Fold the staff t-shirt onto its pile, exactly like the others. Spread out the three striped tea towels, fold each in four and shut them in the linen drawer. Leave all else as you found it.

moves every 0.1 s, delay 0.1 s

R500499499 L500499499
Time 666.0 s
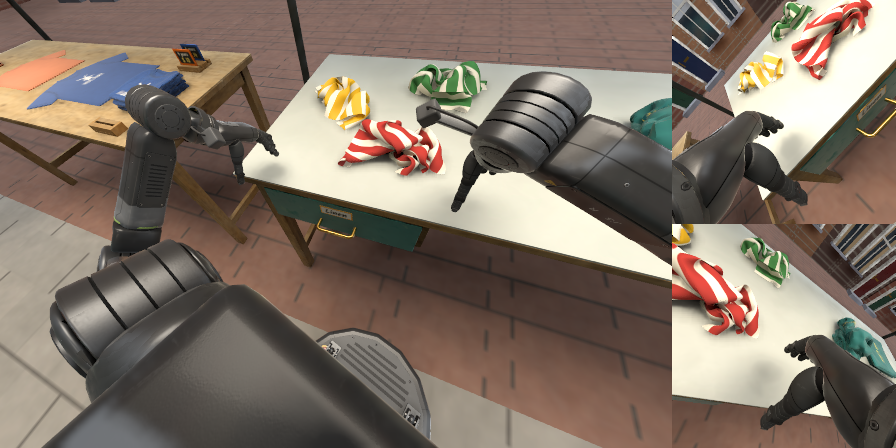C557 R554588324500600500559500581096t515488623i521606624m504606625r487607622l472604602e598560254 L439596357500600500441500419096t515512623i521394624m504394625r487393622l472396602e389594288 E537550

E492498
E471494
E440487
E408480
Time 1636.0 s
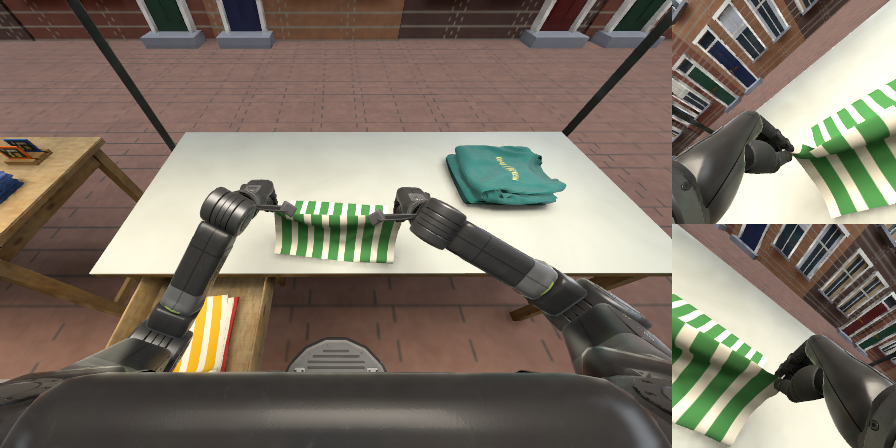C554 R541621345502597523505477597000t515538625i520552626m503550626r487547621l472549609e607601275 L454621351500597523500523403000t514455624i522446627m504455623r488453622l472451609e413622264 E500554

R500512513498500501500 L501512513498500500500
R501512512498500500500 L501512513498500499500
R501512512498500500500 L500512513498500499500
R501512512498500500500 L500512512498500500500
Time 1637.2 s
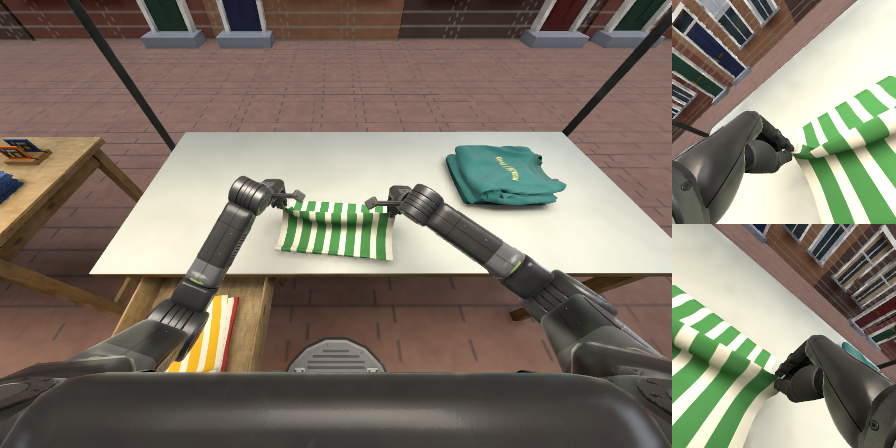C554 R541638361501599511505489599000t515538625i520552626m503550626r487547621l472549609e600603280 L455638367500599512500512401000t514455624i522446627m504455623r488453622l472451609e419620273 E500554

R500512512497500501500 L500512512497500500500
R501512512497500500500 L500512512497500500500
R501512512498500500500 L501512512498500500500
R501512511498500500500 L501512511498500500500
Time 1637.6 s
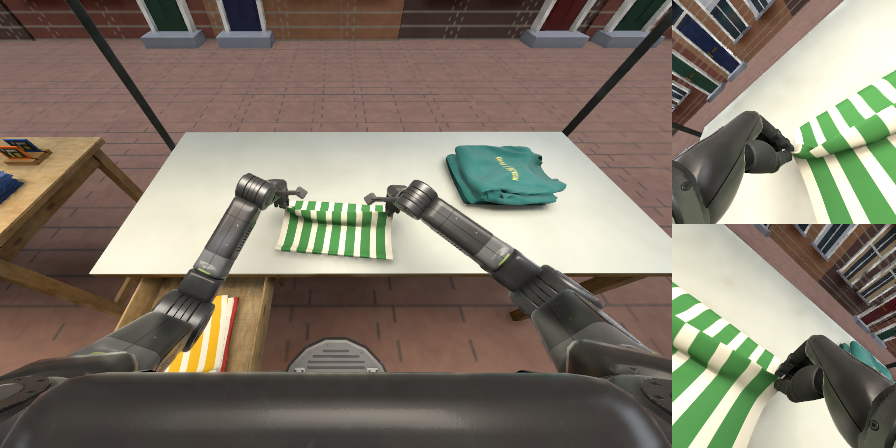C554 R542644368501600507505493600000t515538625i520552626m503550626r487547621l472549609e596604283 L455644373500600507500507400000t514455624i522446627m504455623r488453622l472451609e422618278 E500554

R501512511498500500500 L501512511498500500500
R501512511498500500500 L500513511498499500500
R500513511498500500500 L501513511498499500500
R501513510498500500500 L501513511498500500500
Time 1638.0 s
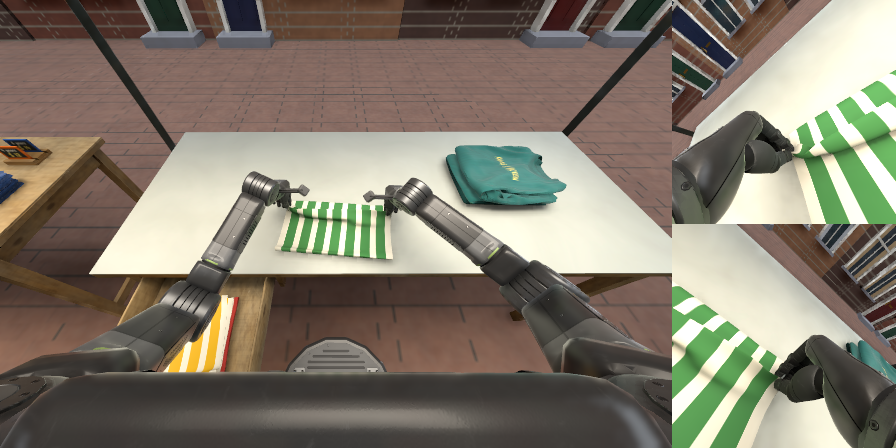C554 R542650372501600503504497600000t515538625i520552626m503550626r487547621l472549609e592604286 L456650378500600503501503400000t514455624i522446627m504455623r488453622l472451609e425617282 E500554

R500513510498500500500e493498508 L500513510498500500500
R501510508498500500500 L500510508
R500507505 L500507505499500500500
R500503502
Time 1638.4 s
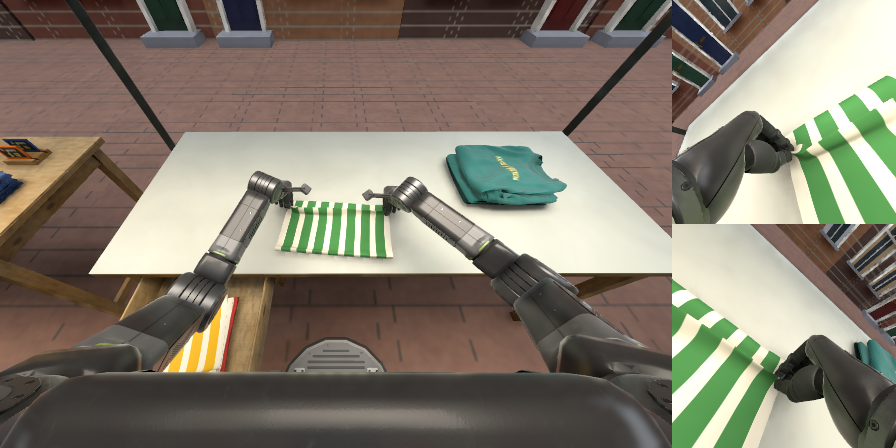C554 R543655376500600500504500600000t515538625i520552626m503550626r487547621l472549609e590603288 L456655382500600500501500400000t514455624i522446627m504455623r488453622l472451609e428615285 E500554

L499500500
hold
hold
R500496500503500500500 L500496500503500500500
R500493501506500500500 L500493500506500500500
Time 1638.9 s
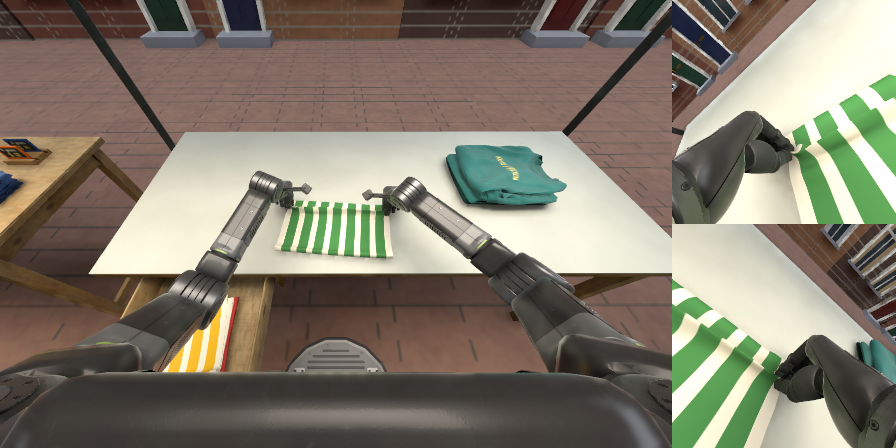C554 R543656377500600500504500600000t515538625i520552626m503550626r487547621l472549609e589604288 L456655383500600500501500400000t514455624i522446627m504455623r488453622l472451609e428615285 E500554

R500490501509500500500 L500491501509500500500
R500490500511500499500 L500490501511500500500
R500493500511500499500 L500493501512500500500
R500496501512500500500 L500495501512500500500
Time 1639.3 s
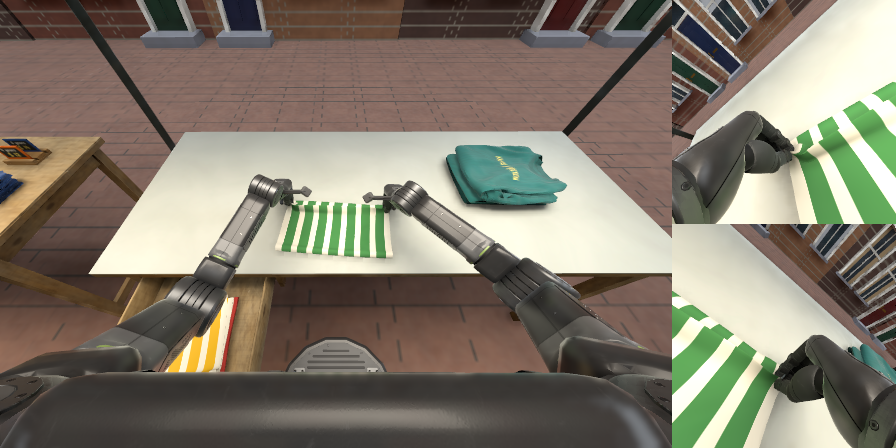C554 R543652378501599514504486599000t515538625i520552626m503550626r487547621l472549609e592605285 L456652384500599513501513401000t514455624i522446627m504455623r488453622l472451609e426618280 E500554

R500499501512500500500 L500499501512500500500
R500501501512500499500 L500501500512500500500
R499502500512500499500 L500503500512500500500
R499504499511500500500 L500504499511500500500
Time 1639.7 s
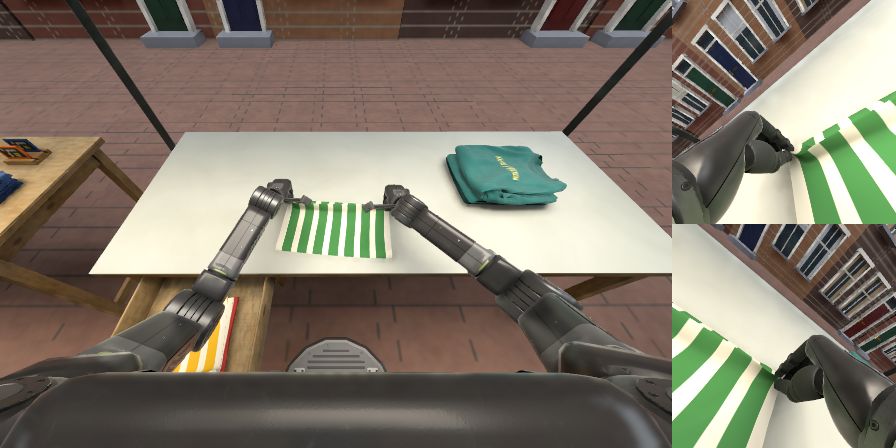C554 R543652379501596528504472596000t515538625i520552626m503550626r487547621l472549609e592608281 L456652385500596528501528404000t514455624i522446627m504455623r488453622l472451609e426620276 E500554

R500504498508500500500 L500505498508500500500
R500505498 L500505498504500500500
R500506496 L500505496
R500506494 L499506494499500500500
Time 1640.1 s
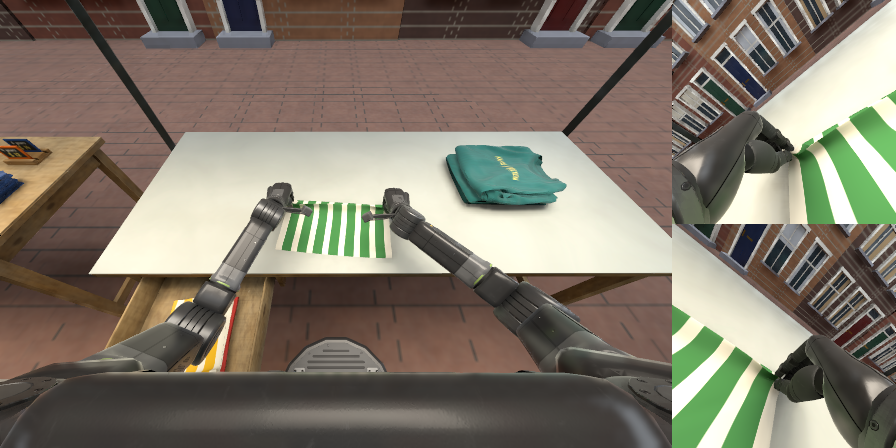C554 R543654380502592539504461592000t515538625i520552626m503550626r487547621l472549609e591612277 L456654385500592539500539408000t514455624i522446627m504455623r488453622l472451609e427623271 E500554

R500506493499500500500 L499505494
R500504494 L499504495499500500500
R500502497499500500500 L499502496
hold
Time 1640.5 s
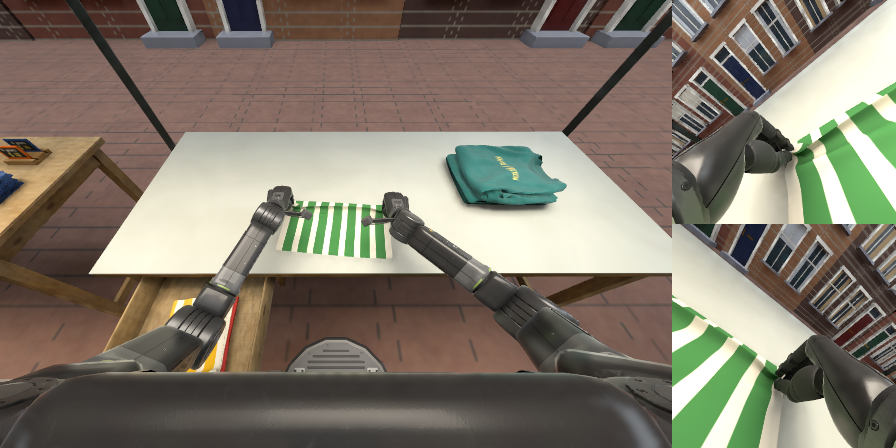C554 R542656378501592538504462592000t515538625i520552626m503550626r487547621l472549609e591613276 L456656384500593538500538407000t514455624i522445627m504455623r488453622l472451609e427624270 E500554

hold
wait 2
Rt504531485i499482492m502492495r500501501l500501500 Lt504474487i496521491m501502498r500499500l500499500
R501499499t502517493i500494497m501501498r499509501l498506501 L500499500499500500500t503489494i498509496m500493501r499492501l499495500
R500499499499500500500t501495499i500510500m501511500r499515501l499516501 L500498500t501512500i498492500m500481503r500485501l498484501
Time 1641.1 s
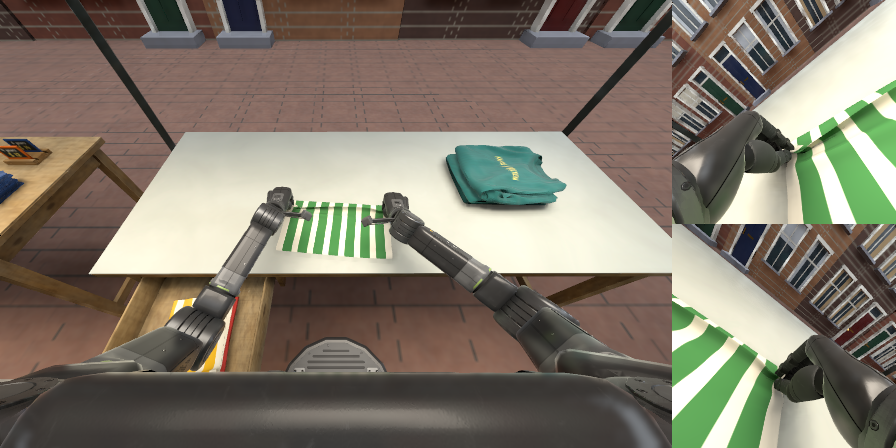C554 R542656377501593537504462593000t515538625i521552626m503550626r487547622l472549609e591613276 L456656383500593538500538407000t515453624i524445627m504455623r488453622l472451609e426624269 E500554

R500498500t500485500i500512499m501514500r500517500l500522500 L500497500499500500500t500519501i497489498m499478502r500483500l500477500e496498503
R500497500499500500500t500482500i500517499m501517499l502516499 Lt501523502i498485498m500482502l501483500
R500496499t499487501m500511500r501508499l501508499 L500497499t500517501i499489499m500491500r500492499
R500497499499500500500t500491500i500506500r501506500l501503500 L500497499499500500500t500508500i499495500r500494499l501497499
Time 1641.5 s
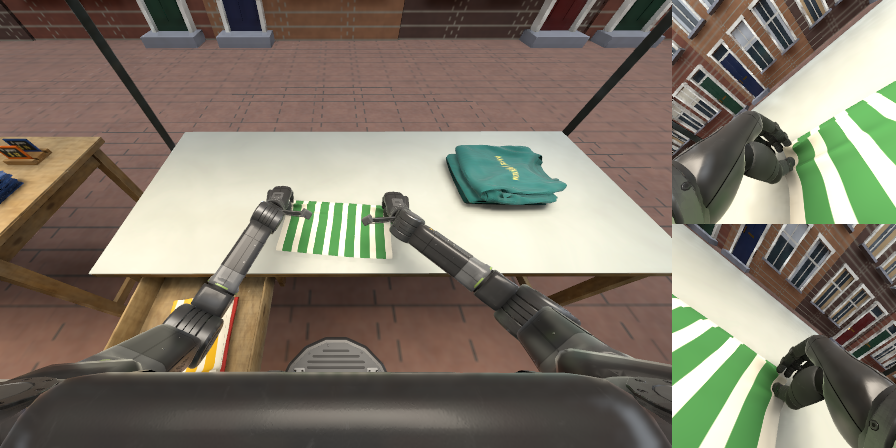C554 R543656377501593536504464593021t515529624i521564625m504565625r487564622l472570610e592612276 L456656383500593536501536407020t515469624i522435625m504433625r487435622l472430610e425623270 E500554

R499498499499500500500t500494500 L500497499t500505500
R499498499 L500497499499500500500
R499498499499500500500r500501500
L500497500499500500500t499500500
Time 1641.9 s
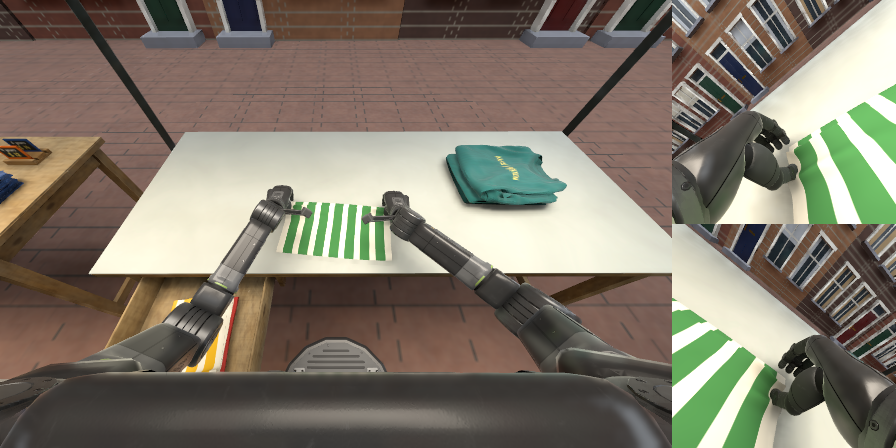C554 R543655377501594535504465594035t515521624i521570625m504571625r488570622l473573610e592611277 L456655383500594535501535406033t515478624i521430625m504430625r487430621l473427609e425623271 E500554

R500497500t500499501 Lt500499500
Rt500500501
R500498499t500501501
Rt500503500
